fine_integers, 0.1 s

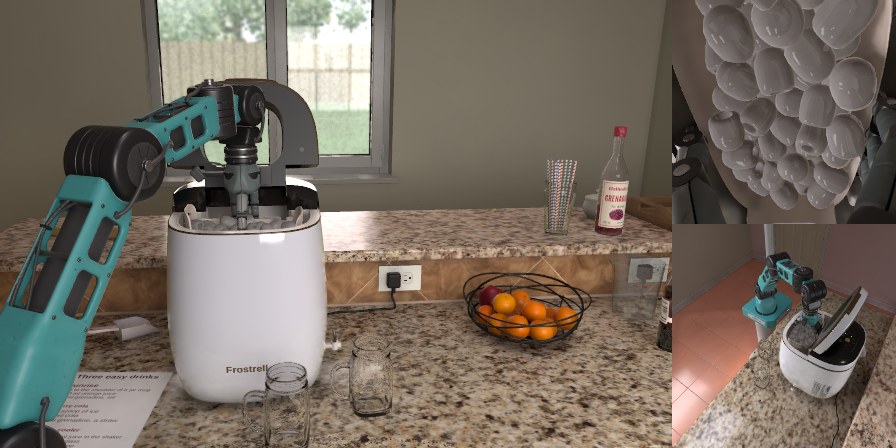R 481 -252 319, 1 0 -100, 100 3 1, 106, tips 0 -64 121, 19 60 122, 0 62 123, -19 61 123. Camera -582 -349 600, 97 -7 -25, -7 -100 0
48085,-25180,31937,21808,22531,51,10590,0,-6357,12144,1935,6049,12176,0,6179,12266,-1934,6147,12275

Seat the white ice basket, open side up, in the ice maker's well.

48085,-25179,31837,21804,22526,60,9579,0,-2641,12723,1935,3792,12561,0,4305,12758,-1935,4182,12763
